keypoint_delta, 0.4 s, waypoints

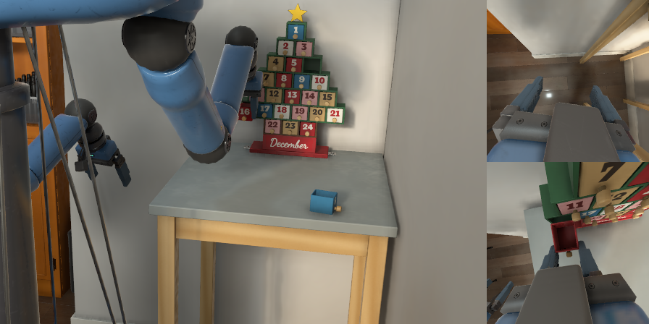R 17 369 1638, 7 89 46, 99 0 -15, 40. L -336 546 1578, 19 87 46, 92 0 -38, 94. Base. Camera 1259, 1 30 95, 100 -4 0

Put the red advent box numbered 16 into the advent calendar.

R505501530505500500494500502 L500500500 B500500500
